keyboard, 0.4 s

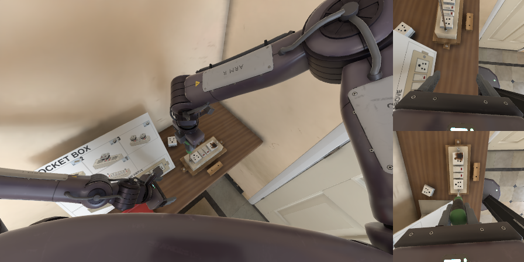R -28 568 311, -1 100 1, 67 1 -74, 29. L -118 683 176, 39 87 30, 61 0 -79, 88. Base. Head 4 57. Camera 775, 0 84 55, 100 0 0

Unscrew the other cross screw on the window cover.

R> a1 r7 w1 e18 x29
